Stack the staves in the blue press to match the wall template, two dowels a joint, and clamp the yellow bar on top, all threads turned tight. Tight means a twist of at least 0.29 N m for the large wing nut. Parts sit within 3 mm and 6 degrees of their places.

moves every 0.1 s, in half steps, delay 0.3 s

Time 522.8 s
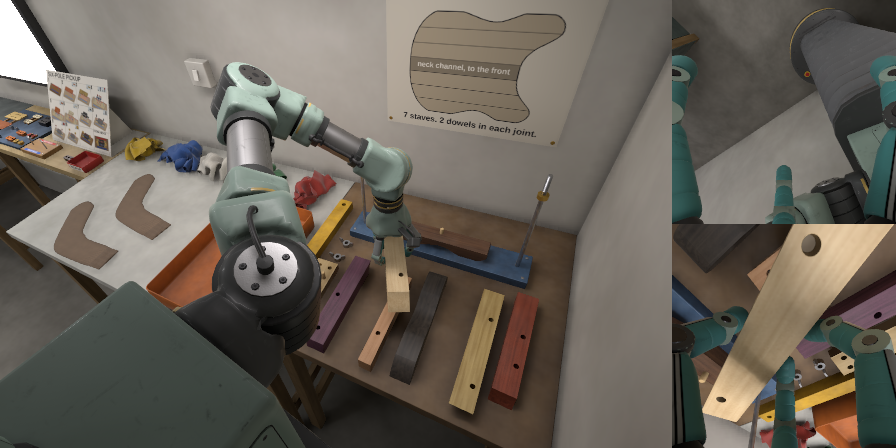C545 R516665392499600500400499502045t500459647i519515645m478515644e460565393 L358563271499600500560500580142t500582647i571459647m429459647e333529210

R541496532500456500500
R541496532500456500500
R539496531502458501500i495487496m503492498
R539494531503456499500
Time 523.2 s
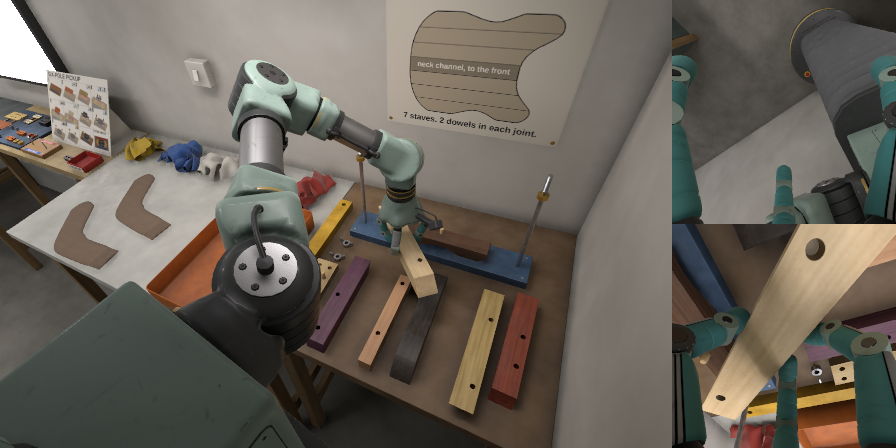C545 R523665399500600500404500473042t500460647i516516644m481516644e467565394 L358563271500600500560500580142t500582647i571459647m429459647e333529210

R539494531503456499500
R542494531501456498500
R542496531501456498500i496486496m503491498
R541496532500456500500
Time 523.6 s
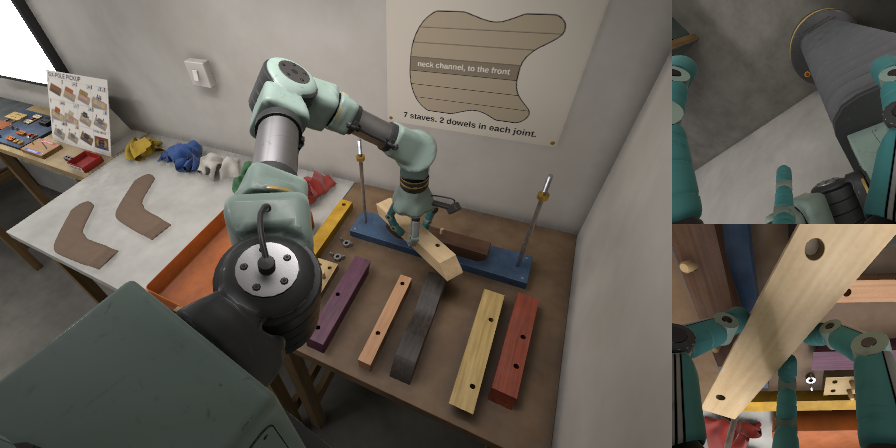C545 R531665406500600500415500447042t500460647i516516644m481515644e475566395 L358563271500600500560500580142t500582647i571459647m429459647e333529210

R539496531500458500500
R537496528500460500500
R528508520503470499500
R518520513503480499500
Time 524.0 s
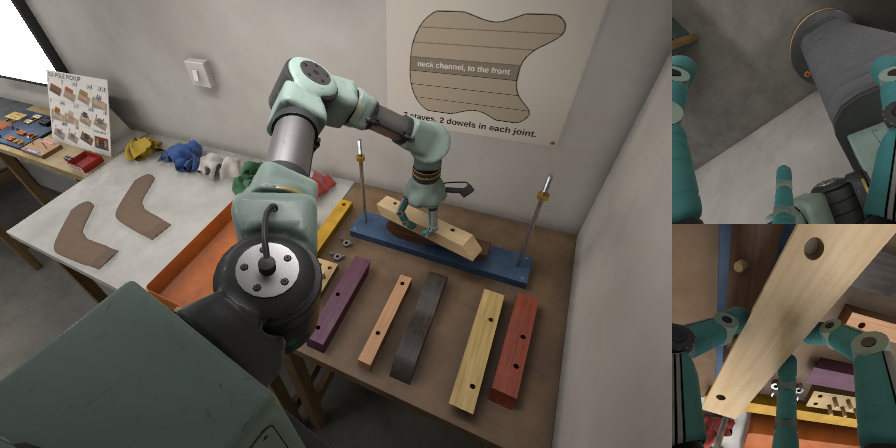C545 R539665412500600500434500425042t500460647i517515644m481515644e483567395 L358563271500600500560500580142t500582647i571459647m429459647e333529209

R507518504i496486496m502491498
R503506499
hold
hold
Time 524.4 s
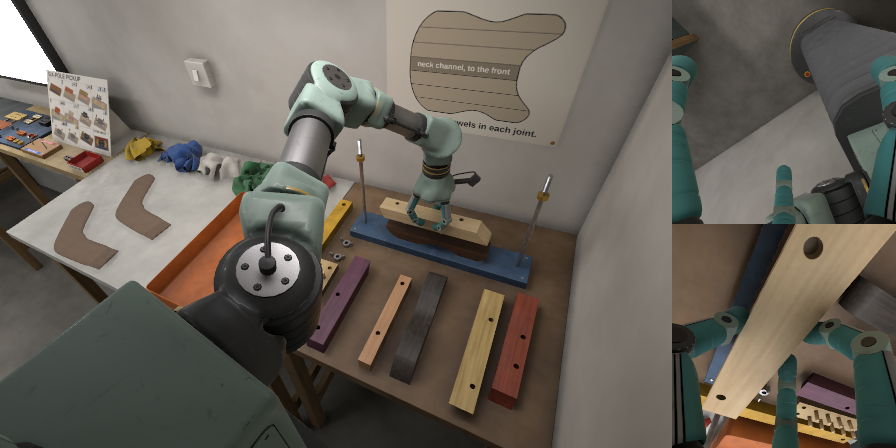C545 R544667417500600500451500413042t500459647i517515644m481515644e490569394 L358563271499600500560500580142t500582647i571459647m429459647e333529209

R499494497500500500500
Ri497486496m501491498
hold
hold
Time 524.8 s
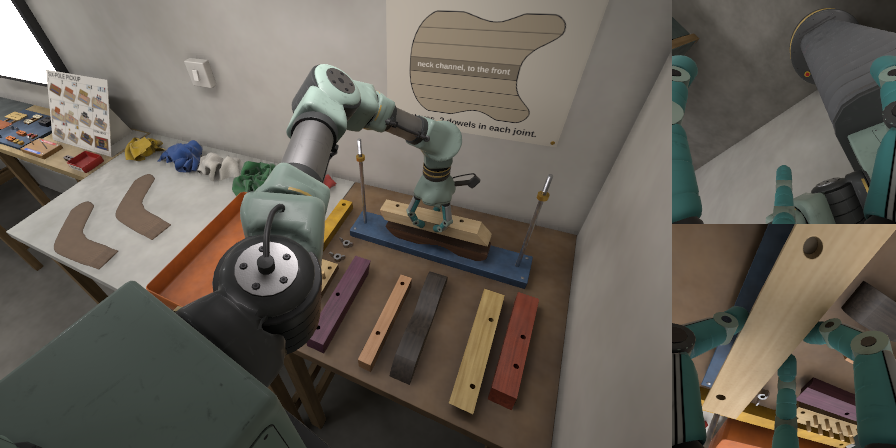C545 R544669417500600500452500412042t500459647i517515644m481515644e491570394 L358563271500600500560500580142t500582647i571459647m429459647e333529209

R501496494500498500500
R504498490
R504504490
R501508494i498486496m500491498
R501510498
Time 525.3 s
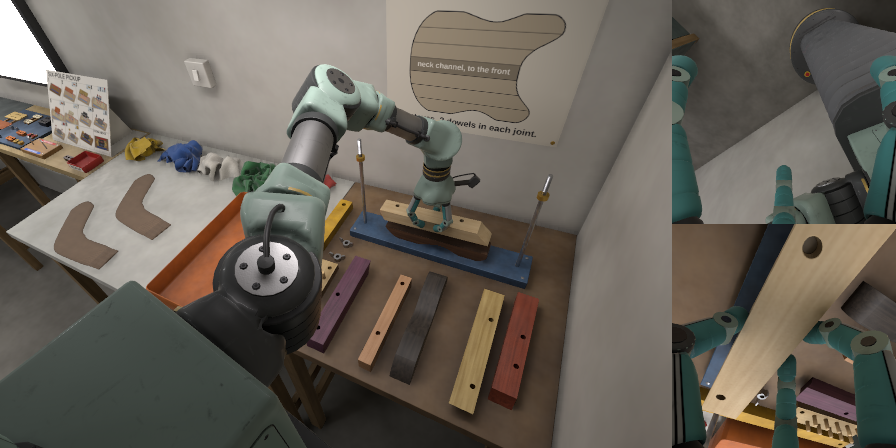C545 R544669417500600500453500412042t500459647i517515644m481514644e491570394 L358563271499600500560500580142t500582647i571459647m429459647e333529209

R501510498
hold
R499500497
hold
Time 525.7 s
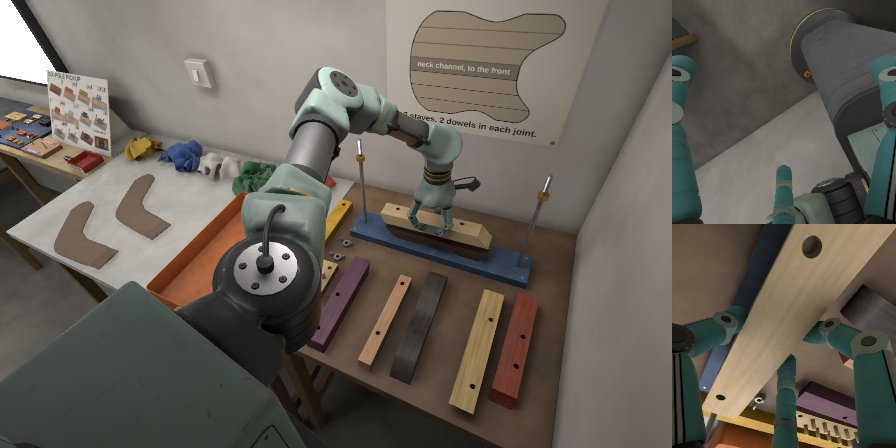C545 R545671417500600500453500412042t500459647i517514644m481514644e492572394 L358563271499600500560500580142t500582647i571459647m429459647e333529209

hold
Rm499491498
hold
R500504496
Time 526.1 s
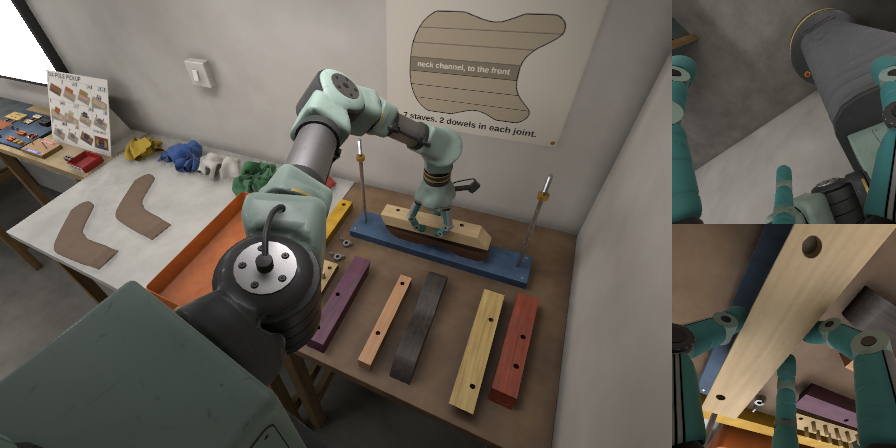C545 R545672417500600500453500412042t500459647i517514644m481514644e492572394 L358563271500600500560500580142t500582647i571459647m429459647e333529209

R501514494t500514497i496494498m499493499
Rt500505499i500497499m500498500
Rt500499500i501500500m500501500
Rt500498500i503500500m498501500
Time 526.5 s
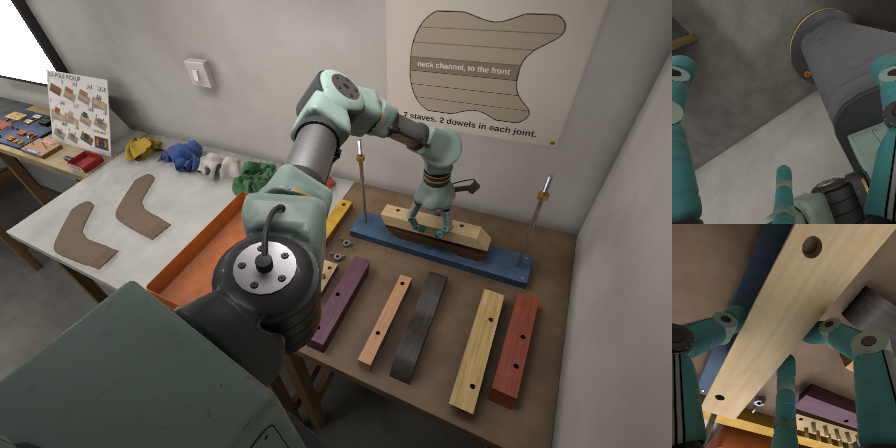C545 R545673416500600500453500412042t500459647i517514644m480514644e492573394 L358563271500600500560500580142t500582647i571459647m429459647e333529209

Rt500497500i503500500m497501500
hold
R501494498t500497500i505502501m495502501
R501472498t500492500i518508502m485507502
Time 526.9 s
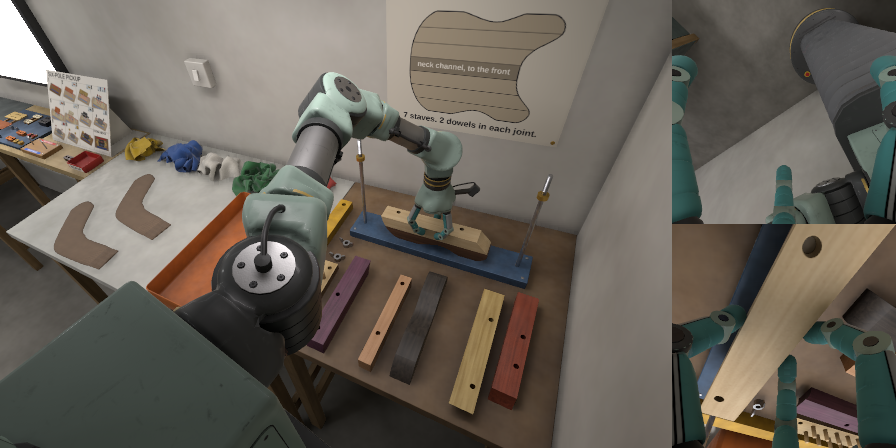C545 R545674416500600500453500412047t500456647i518516644m479516644e493574394 L358563271500600500560500580142t500582647i571459647m429459647e333529209

R497450498t500505500i503497502m498498503
R471436498500510500500t500512500i493492501m506494502
R439438500500522500500i491492500m509494500
R412452502500532500500t500513500i490493500m511493500
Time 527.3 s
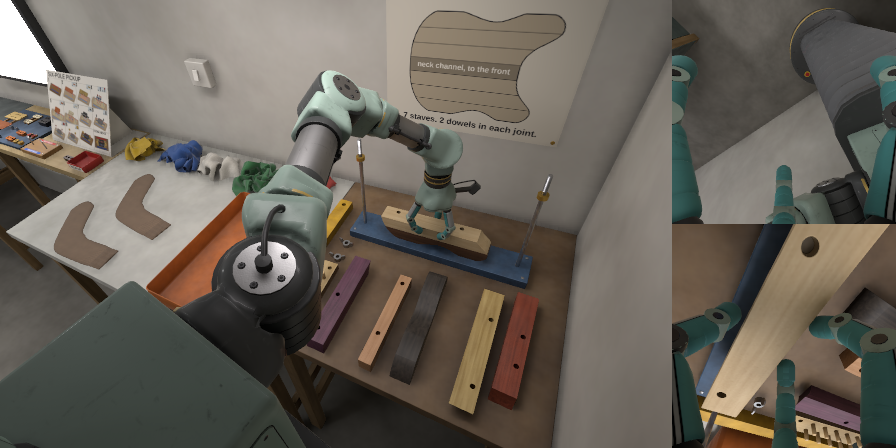C545 R545672416500600500453500412064t500451647i529520646m470519646e493573394 L358563271499600500560500580142t500582647i571459647m429459647e333529210

R397466500500536500500t500513500i495497500m505497500e400470499
R390482495500536500500t500513500i495498500m504497500e395480494
R387492489500532500500t500510499i498499499
R387502482499528502500t500504498i493496497m508496497
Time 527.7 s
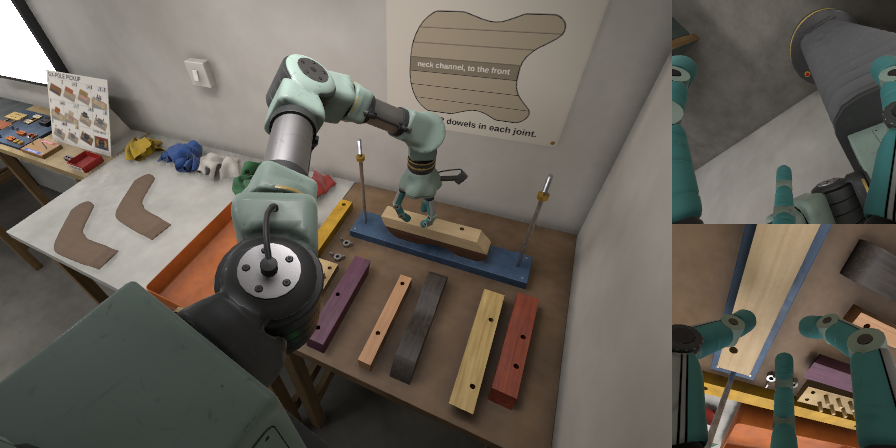C545 R533662417500600500441500419036t500467647i519511647m480512647e481565395 L358563271499600500560500580142t500582647i571459647m429459647e333529209

R389510474499522502500t500504500i499500500m503499500
R392518469500518500500t500503499i497498499m503498499
R393522464500514500500t500508497i493496496m507496496
R394526462500512500500t500501500i500499500m501499500
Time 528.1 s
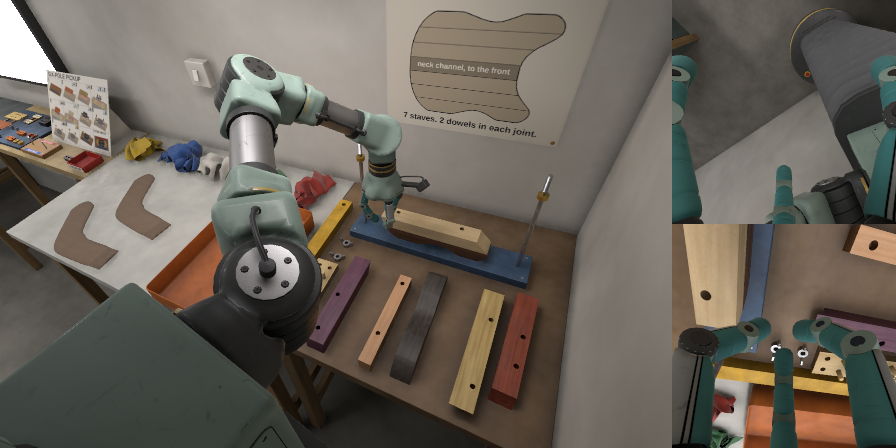C545 R512661415500600500426500433020t500479646i514508645m485509646e461562393 L358563271500600500560500580142t500582647i571459647m429459647e334529210

R395528461499510502500t500503499i496498498m505497498
R397528462500510500500t500498502i506503503m495503503
R397528462500510500500e415518455
R403530463502510501500
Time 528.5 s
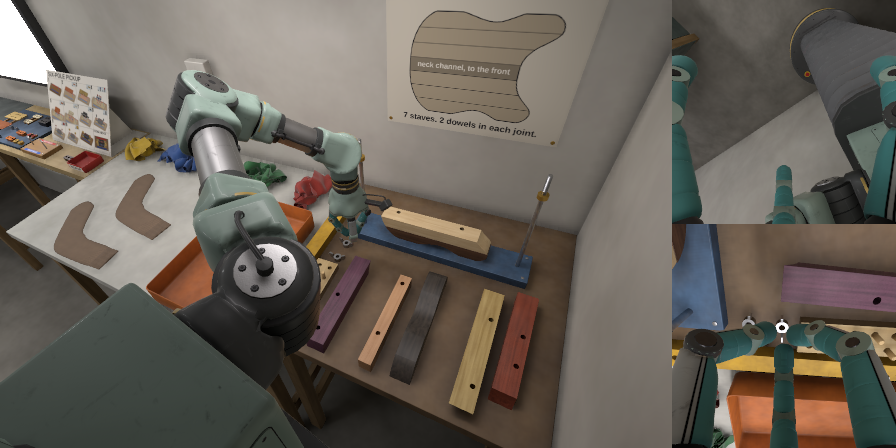C545 R492666409500600500420500440012t500483645i511506644m489506644e443564388 L358563271499600500560500580142t500582647i571459647m429459647e334529210

R414532468501510503500
R441536478
R468538487
R491528495
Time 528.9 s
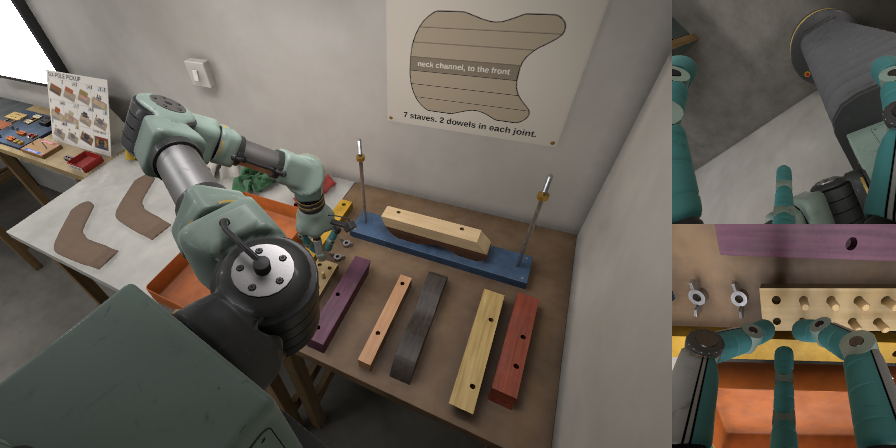C545 R473672402500600500416501446019t500482646i515508646m485509647e426567379 L358563271500600500560500580142t500582647i571459647m429459647e334529210

R501512498500500500500
hold
R501498498
hold
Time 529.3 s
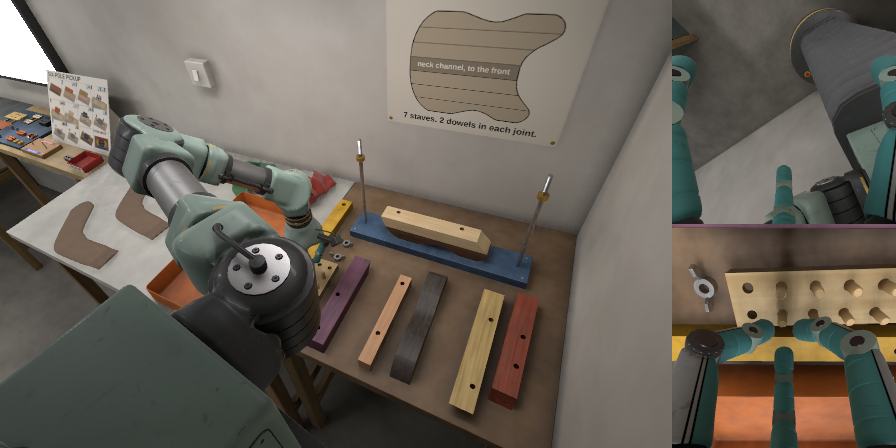C545 R466679400500600500415500447019t500482646i515509646m485509647e420573375 L358563271500600500560500580142t500582647i571459647m429459647e334529210

R499500497
R501510498
R503524499
R503530499
R503528499e493540493
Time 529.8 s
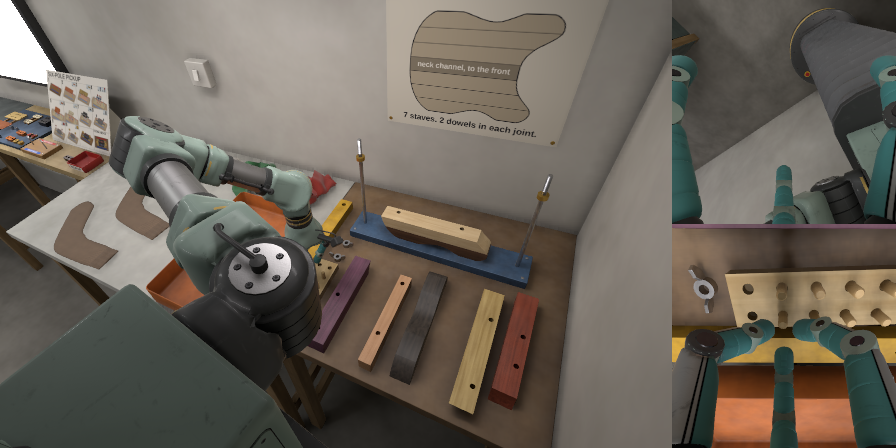C545 R466679400500600500415500447019t500482646i515509646m485509647e420574375 L358563271500600500560500580142t500582647i571459647m429459647e334529210

R503518499e489532491
R501508498t500504500i497498500m504498500e487530487
R502504497t500505500i496498500
Rt500505500i496498500m505497500
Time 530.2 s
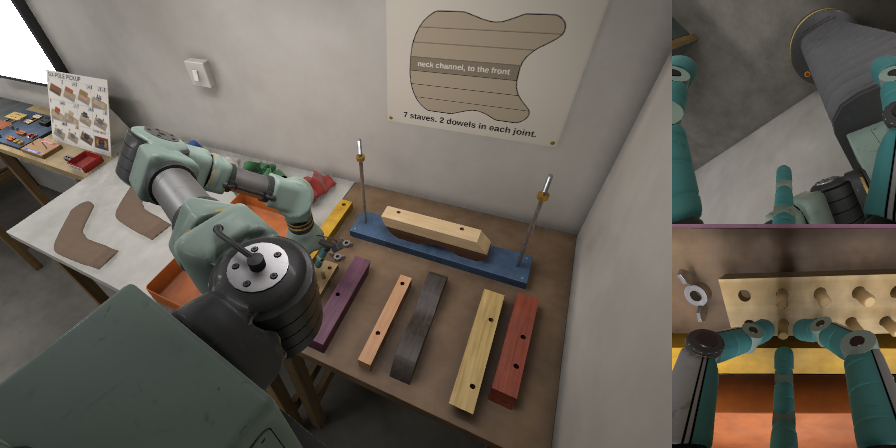C545 R466684400500600500415500447019t500482646i515509646m485509647e420579375 L358563271500600500560500580142t500582647i571459647m429459647e334529210

R501500498t500505500i495498500m505497500
Rt500501499i498499499m502499499
Rt500505497i493496496m507496496
Rt500510495i487493492m513493492
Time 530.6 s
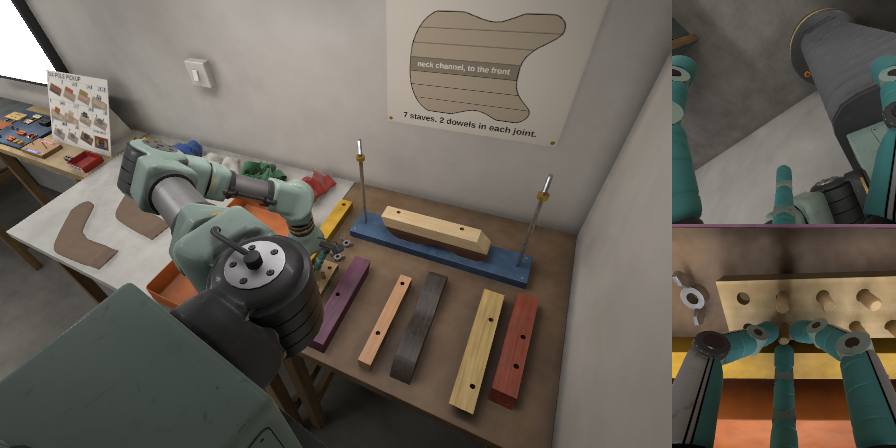C545 R467685400500600500415500447011t500487646i512507647m488507647e419583374 L358563271500600500560500580142t500582647i571459647m429459647e334529210

R501494498t500512494i485491490m516491490
R501472498i485492491
R504446498
R511418502m514492491
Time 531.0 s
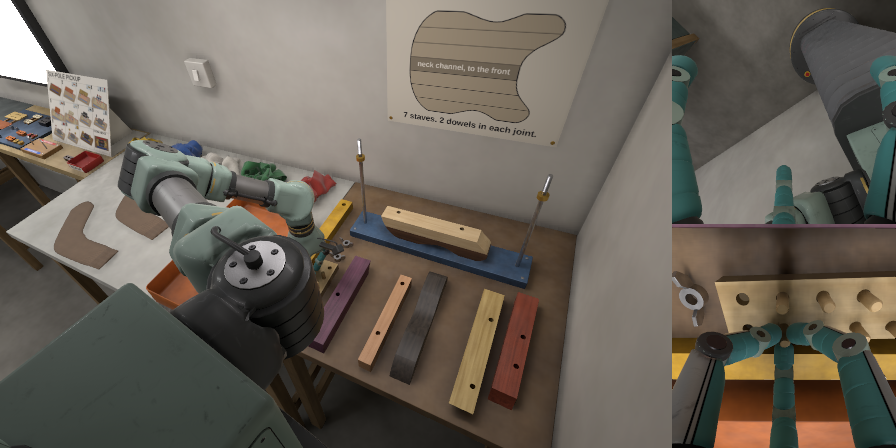C545 R467686400500600500415500447005t500490645i510505646m491505646e419583374 L358563271500600500560500580142t500582647i571459647m429459647e334529210

R521408508e512420507
R548420525
R577446538
R596468550
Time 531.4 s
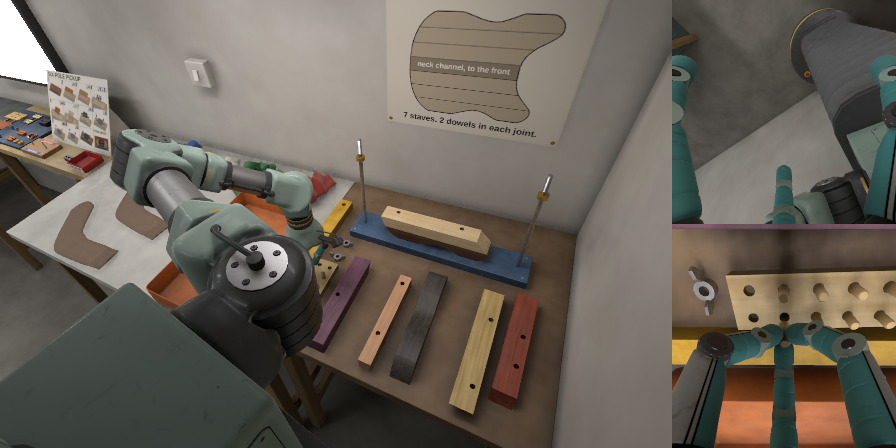C545 R467678400500600500415500447004t500490645i509505645m491505646e418576374 L358563271500600500560500580142t500582647i571459647m429459647e334529210

R601480553
R600482555
R601482553
R599482552e592504538
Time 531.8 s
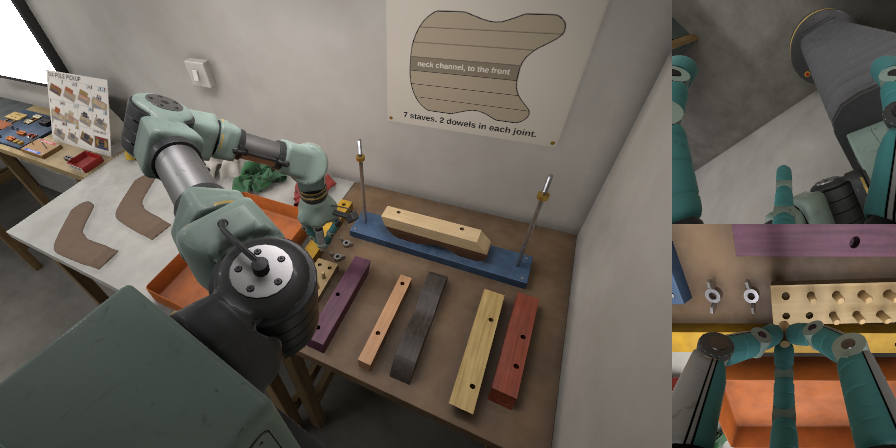C545 R479666407500600500415500447004t500490645i509505645m491505646e428567381 L358563270500600500560500580142t500582647i571459647m429459647e334529210

R600482550
R599480552
R599480552
R596482550
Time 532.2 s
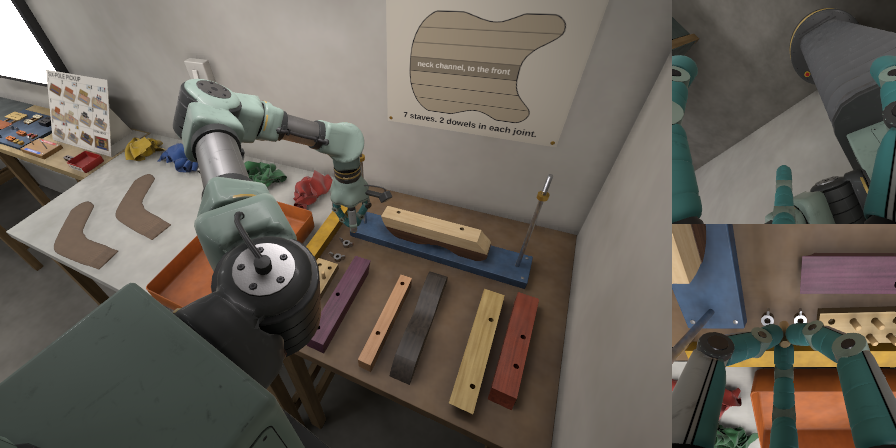C545 R498663417500600500415500447004t500490645i509505645m491505646e445568389 L358563271500600500560500580142t500582647i571459647m429459647e334529210

R589484546
R566500534
R540514520
R517516506
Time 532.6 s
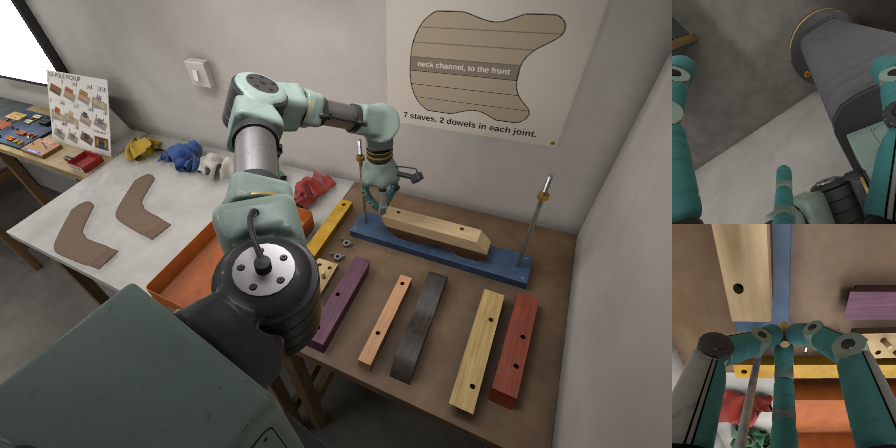C545 R516660428500600500415500447004t500490645i509505645m491505646e464570394 L358563271500600500560500580142t500582647i571459647m429459647e334529210

R504506500
hold
hold
hold
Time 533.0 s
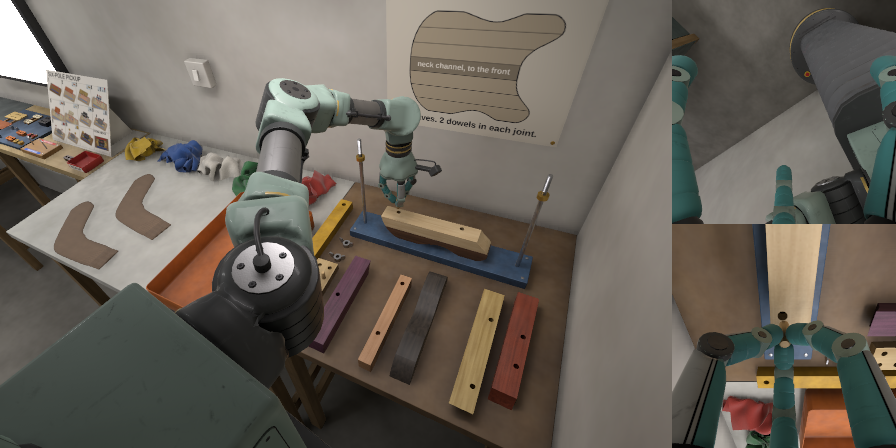C545 R526662433500600500415500447004t500490645i509505645m491505646e474574395 L358563271499600500560500580142t500582647i571459647m429459647e334529209

R502506497
R502516497
R501522498
R501520498
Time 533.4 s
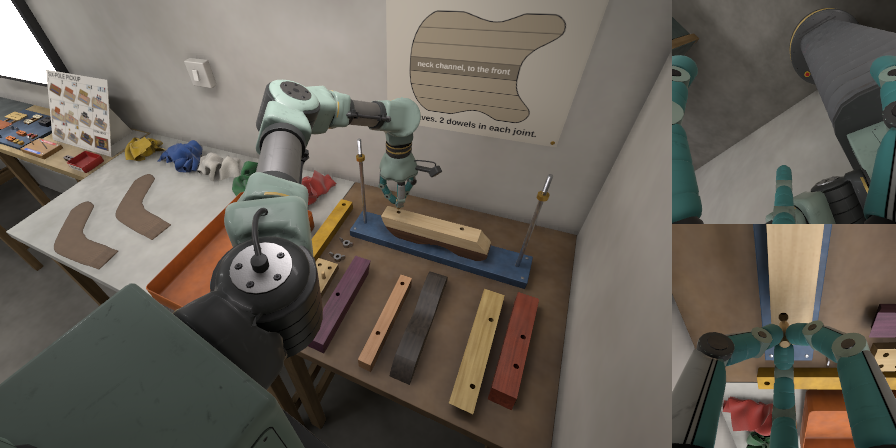C545 R525662433500600500415500447004t500490645i509505645m491505646e474575395 L358563271500600500560500580142t500582647i571459647m429459647e334529209

R499512497
hold
hold
hold
